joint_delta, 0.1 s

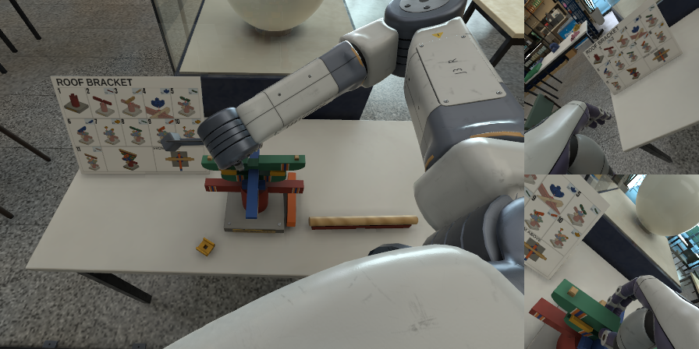R joints 94 38 -110 127 49 -97 121, 468 -168 964, 0 -7 -100, 87 -50 4, 19, tips 15 31 124, 23 64 125, 6 64 125, -10 42 56, -22 42 51. L joints 93 95 -93 130 -101 55 -162, 429 350 1044, 0 0 -100, -94 34 0, 96, tips 15 12 123, 21 -106 124, 4 -106 125, -13 -107 122, -28 -104 102. Torso joints 736. Base. Camera 114 -34 1437, 51 -27 -82, -47 -88 0

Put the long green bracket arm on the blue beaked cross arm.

R497505499503492505503485t502520493i499489497m500490496r500500500l500500500 B500500500
